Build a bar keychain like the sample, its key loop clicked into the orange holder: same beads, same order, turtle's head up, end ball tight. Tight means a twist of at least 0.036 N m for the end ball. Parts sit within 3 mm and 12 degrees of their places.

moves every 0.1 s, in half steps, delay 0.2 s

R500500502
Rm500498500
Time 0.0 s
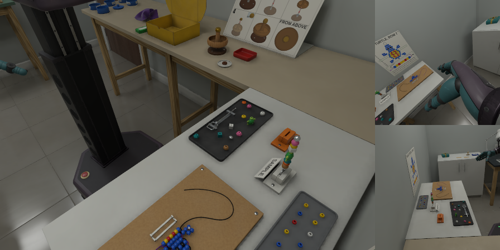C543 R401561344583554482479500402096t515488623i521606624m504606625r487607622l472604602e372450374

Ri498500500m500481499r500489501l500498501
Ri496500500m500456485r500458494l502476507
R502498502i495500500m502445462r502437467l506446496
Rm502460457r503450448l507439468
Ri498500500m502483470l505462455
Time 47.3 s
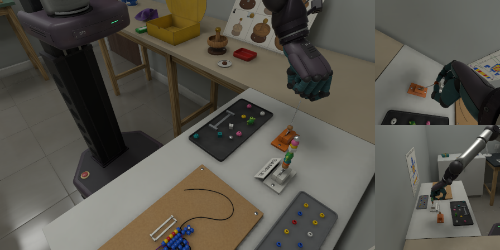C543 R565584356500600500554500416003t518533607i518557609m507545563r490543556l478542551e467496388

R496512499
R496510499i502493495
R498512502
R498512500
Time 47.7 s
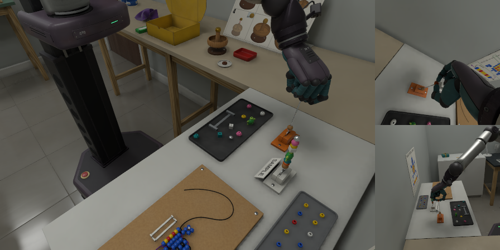C543 R565586356500600500554500416003t518533607i518557609m507545563r490543556l478542551e467498388

hold
hold
hold
hold
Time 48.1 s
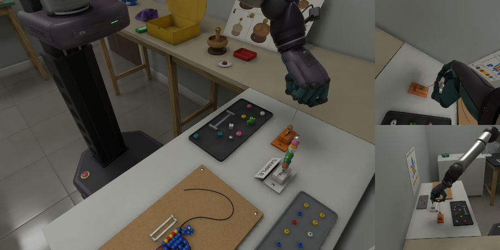C543 R565588356500600500554500416003t518533607i519557608m507545563r490543556l478542551e467499388

R498512502
R498528502t499501498i500494497
R498546502t499500499i500496498m500500501r500500501l500499501
R498556500t499499499m500500502r500499502l501499502
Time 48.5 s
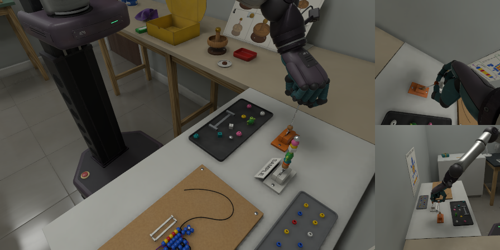C543 R565589356500600500554500416003t518533607i519557608m507545563r490543556l478542551e467499388

R496562499t500500499m500499503r500499503l501499503
R496564501m500499503
R496554501r500499502e510540497
R496542501
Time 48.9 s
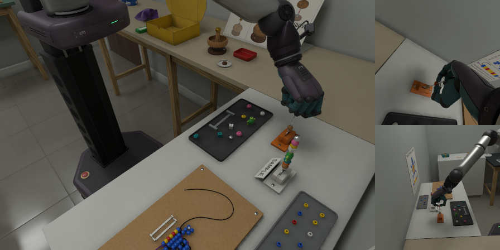C543 R565598356500600500554500416004t517531606i519556608m507544565r490542558l479541553e469503388

R498526502t500502499i500495498
Rr500500499
R498504502t500503499i501494497m500501499r500501498l500500499
Rm500501498
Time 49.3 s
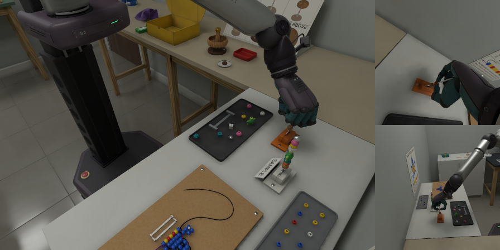C543 R565605356500600500554500416003t517531606i519556608m507544567r490541560l479541554e471508388

Rr500501498l500501498
Rm500500498
Rt500501499i501496498
Ri500498499m500500501l500499501
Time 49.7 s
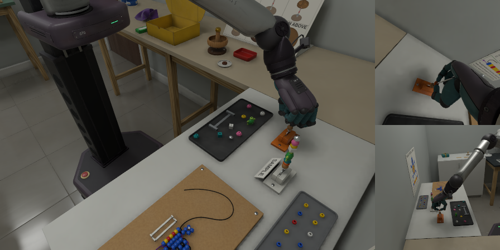C543 R565605356500600500554500416003t517532607i518556608m507545565r490542557l478541552e471509388

Rt500499500i500501500m500500501r500500501
Rt500496500i500503500
Rt500494500i500505500
Ri499509499m500499504r500500502l501499502
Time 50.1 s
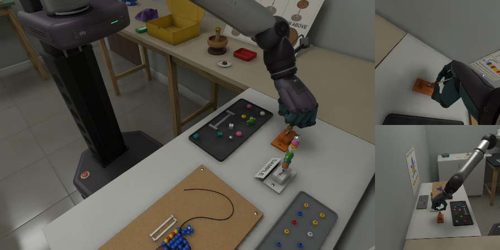C543 R565605356500600500554500416004t517532607i518557608m507545565r490542558l478541553e471509388

Rt500499500m500500506r499501504l501498503
Rm499500506r500498506l501498503
Rm499500505l501499503
Rr500500502l500500502
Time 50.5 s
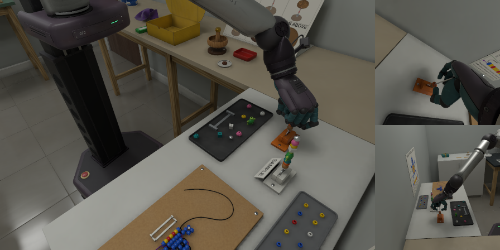C543 R565605356500600500554500416013t517527607i518566607m507544570r490543561l479539555e471509388

R496496499m500500502r500500502l500500502
R491496495
R481496491m500500501l500500502
R458496484500506500500r500499501
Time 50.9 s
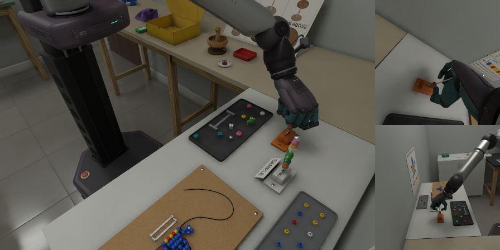C543 R565605356500600500554500416013t517528607i517567607m506544573r490541565l479538558e471509388

R434496483500512500500
R406498491500526500500
R387504502500536500500
R377506511500546500500e477436507
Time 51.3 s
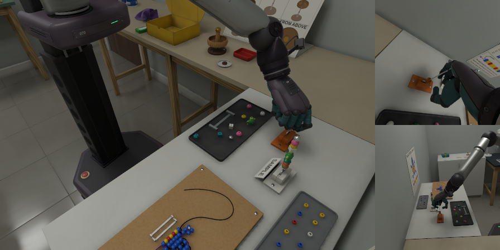C543 R557605353500600500550500413012t517528607i517567607m506544574r490540566l478539559e468503386

R371508514500550500500e479442509
R369510516500552502500e479450507
R367510516500552502500e481454509
R368510518500552502500e483460508
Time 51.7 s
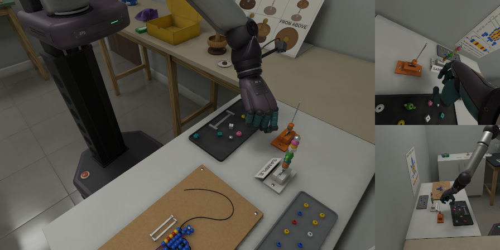C543 R540606355501600500530500405012t517528607i517567607m506544574r490540566l478539559e465494387

R368510518500552502500e483464506
R368510518500552502500e481468503
R370512516500550502500e484474502
R385524516500544500500e490490499
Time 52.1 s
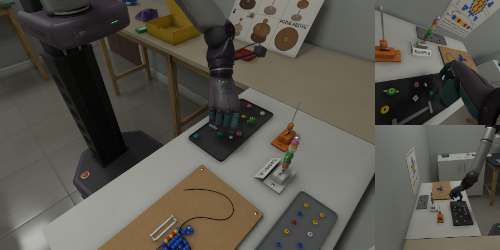C543 R520608358500600500503500400012t517528607i517567607m506544574r490540566l478539559e462487389

R405536513500536500500e499506494
R438540509500524502500
R465536505500514502500
R486522502
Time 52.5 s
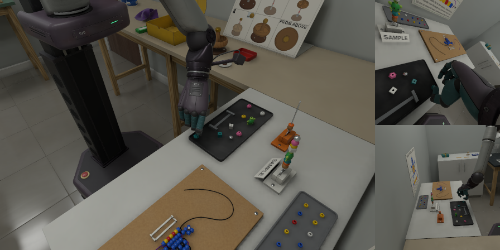C543 R503612361501600500480500402012t517528607i517567607m506544574r490540566l478539559e460484389

hold
hold
R498500500
hold
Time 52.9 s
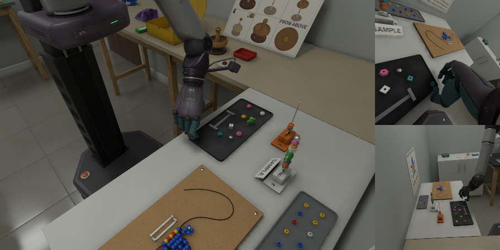C543 R500616361500600500475500403012t517528607i517567607m506544574r490540566l478539559e461487388

hold
R498510500
R500520500
R500526500
R500528500
R498522500
